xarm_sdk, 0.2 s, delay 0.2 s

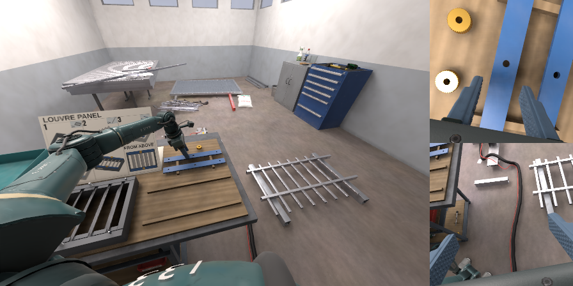R 348 -391 289, 53 48 -70, 64 -77 -5, 110. L 584 341 56, 16 -25 -96, -84 -54 0, 46. Base. Camera 112 28 539, 75 26 -61, 32 -95 0
right.set_servo_cartesian([348.2, -391.2, 288.5, -176.3, -45.3, 37.0])
right.set_gripper_position(850)
left.set_servo_cartesian([584.3, 341.4, 55.8, 179.8, -17.1, -57.5])
left.set_gripper_position(355)
base.move(0.0, 0.0, 0.0)

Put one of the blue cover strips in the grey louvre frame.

right.set_servo_cartesian([348.0, -391.2, 288.6, -176.3, -45.3, 37.0])
left.set_servo_cartesian([586.8, 337.4, 37.6, 179.8, -17.1, -57.5])
left.set_gripper_position(6)
base.move(0.0, 0.1, 0.0)
